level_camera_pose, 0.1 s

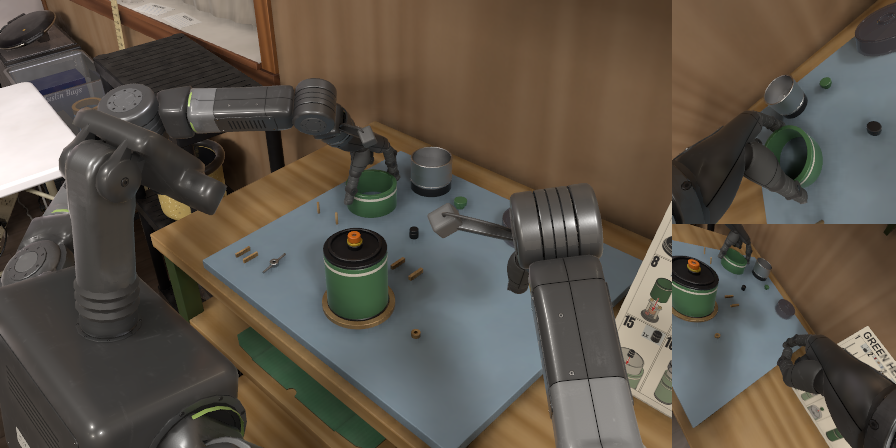R 189 561 587, -1 100 0, 34 1 94, 0, tips 33 78 95, 29 110 122, 5 40 64, -10 38 59, -22 37 54. L 24 687 1061, 0 100 0, -74 0 -68, 96, tips 15 11 123, 24 -104 125, 7 -105 125, -10 -40 66, -21 -39 59. Base. Camera 745, -4 59 81, 100 6 0
R547640397499600500534501594000t500500500i500500500m500500500r500500500l500500500 L506672515500600500426500432096t500500500i500500500m500500500r500500500l500500500 B500500500

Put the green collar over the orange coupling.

Rr500499500 L506672515500600500426500432093t500497501m500505500
